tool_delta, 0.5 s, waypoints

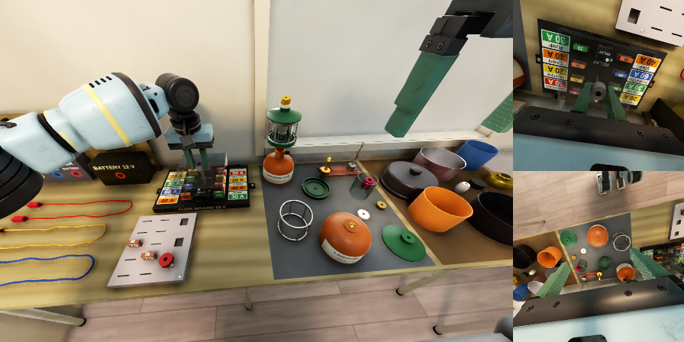R 210 86 171, 0 100 0, -100 0 -8, 110. L -172 338 391, 1 100 0, -100 1 -7, 27. Base. Camera 449, 0 68 73, 100 0 0

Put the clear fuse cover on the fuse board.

R500500500 L500500510500500500473 B500500500
